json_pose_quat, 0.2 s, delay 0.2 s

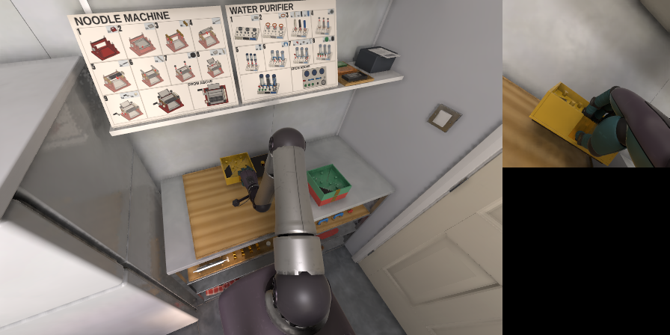R 643 -49 911, 67 1 -74, 74 1 67, 8, tips 16 35 124, 22 58 123, 4 57 123, -12 58 121, -28 93 108. Base. Camera 19 126 1697, 63 -23 -74, -34 -94 0
{"arm": {"position": [0.643, -0.049, 0.911], "rotation": [0.252, 0.654, 0.664, 0.259], "gripper": 0.008, "thumb": [0.016, 0.035, 0.124], "index": [0.022, 0.058, 0.123], "middle": [0.004, 0.057, 0.123], "ring": [-0.012, 0.058, 0.121], "little": [-0.028, 0.093, 0.108]}, "base": [0.000, 0.000, 0.000]}

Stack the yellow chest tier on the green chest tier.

{"arm": {"position": [0.607, -0.108, 0.949], "rotation": [0.253, 0.650, 0.666, 0.265], "gripper": 0.000, "thumb": [0.019, 0.063, 0.112], "index": [0.021, 0.045, 0.118], "middle": [0.005, 0.046, 0.117], "ring": [-0.012, 0.054, 0.119], "little": [-0.027, 0.094, 0.108]}}
